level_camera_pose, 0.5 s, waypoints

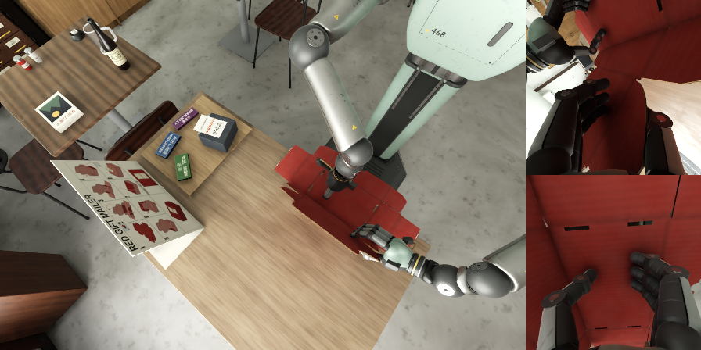R 208 873 283, 1 100 1, 63 -1 77, 49, tips 0 -34 145, 23 33 147, 0 33 147, -23 34 147. L 247 783 93, -75 42 51, -6 73 -69, 16, tips 0 21 147, 23 -14 146, 0 -13 147, -23 -15 147. Base. Camera 894, -6 93 36, 100 6 0
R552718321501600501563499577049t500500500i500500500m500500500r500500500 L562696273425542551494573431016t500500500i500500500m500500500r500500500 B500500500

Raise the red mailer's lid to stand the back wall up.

R552721321501600502563498577052t500498502i500499500r500499500 L562696274426542552493572431001t500494498r500501500
